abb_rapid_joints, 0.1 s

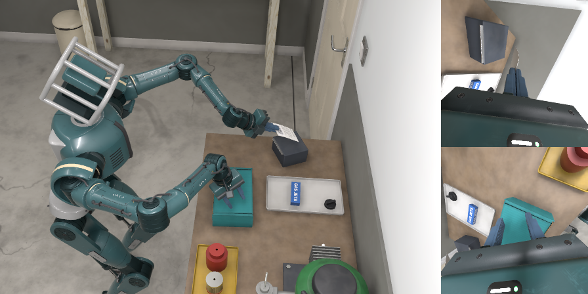R joints 105 29 -106 94 84 -71 -57, 551 -104 153, 35 2 -94, -77 -56 -30, 45. L joints 98 33 -106 87 36 -70 0, 683 227 201, 81 31 -51, 47 18 86, 0. Torso joints 350. Base. Camera 577 -1166 1547, -5 69 -73, 100 9 1
T_ROB_R: MoveAbsJ [105.3,28.6,-106.4,94.1,83.9,-70.7,-57.0], vmax, fine, tool0;
T_ROB_R: g_MoveTo 45.0;
T_ROB_L: MoveAbsJ [98.3,33.2,-105.6,86.7,36.4,-70.0,0.4], vmax, fine, tool0;
T_ROB_L: g_MoveTo 0.2;
Set_torso [349.8];
Set_base [0.0,0.0,0.0];

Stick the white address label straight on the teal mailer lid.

T_ROB_R: MoveAbsJ [105.0,28.2,-106.4,92.3,84.6,-70.3,-68.1], vmax, fine, tool0;
T_ROB_R: g_MoveTo 38.9;
T_ROB_L: MoveAbsJ [98.7,32.1,-105.6,94.3,35.3,-74.5,4.0], vmax, fine, tool0;
T_ROB_L: g_MoveTo 2.6;
Set_base [-0.1,0.1,0.0];
